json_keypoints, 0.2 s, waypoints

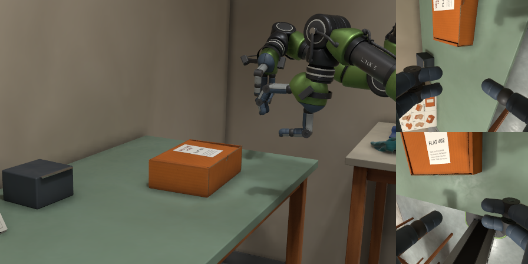R 482 -135 203, 4 47 -88, 7 -88 -47, 46, tips 0 -32 130, 12 31 131, -12 31 131. L 351 145 200, 72 2 -70, -70 -2 -72, 46, tips 0 32 130, 12 -31 131, -12 -31 131. Base. Camera -36 1316 455, 42 -88 -22, -90 -44 3
{"right": {"points": [477.1, -192.1, 308.3, 479.2, -106.2, 218.3, 484.0, -164.5, 187.1], "thumb": [0.0, -32.4, 129.5], "index": [11.5, 30.8, 130.9], "middle": [-11.5, 31.2, 130.9]}, "left": {"points": [265.3, 142.4, 283.9, 328.3, 144.6, 176.5, 374.5, 145.8, 224.2], "thumb": [0.0, 32.4, 129.7], "index": [11.5, -31.1, 130.6], "middle": [-11.5, -31.1, 130.8]}, "base": [0.0, 0.0, 0.000]}

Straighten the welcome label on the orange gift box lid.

{"done": true}
